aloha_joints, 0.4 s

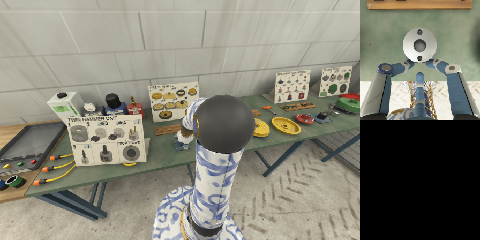R joints 10 4 -9 136 6 21 110, 424 -117 962, 33 -8 -94, -67 -72 -17, 29, tips 0 -23 146, 20 12 147, -19 11 147. Torso joints 525. Base. Camera 15 113 1557, 67 -34 -66, -45 -89 0
[0.171, 0.062, -0.163, 2.367, 0.109, 0.367, 1.919, 0.20, 0.000, -0.023, 0.146, 0.020, 0.012, 0.147, -0.019, 0.011, 0.147, 0.525, 0.000, 0.000, 0.000]

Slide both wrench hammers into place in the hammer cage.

[0.171, 0.073, -0.162, 2.354, 0.113, 0.368, 1.917, 0.21, 0.000, -0.022, 0.146, 0.020, 0.011, 0.147, -0.019, 0.011, 0.146, 0.525, 0.000, 0.000, 0.000]
